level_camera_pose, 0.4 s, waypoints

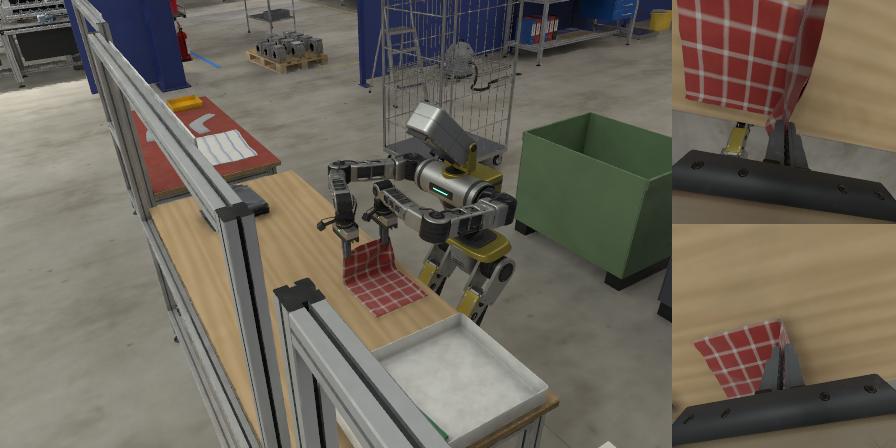R -25 1048 1554, 0 100 1, -46 0 89, 5. L 113 1047 1627, 0 100 0, -46 0 89, 3. Base. Camera 1977, -3 51 86, 100 6 0
R494762638500600501454500589005 L528762657500600500454500589003 B500500500

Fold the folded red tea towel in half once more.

R499756629500600500454500589003 L533756648500600500454500589005
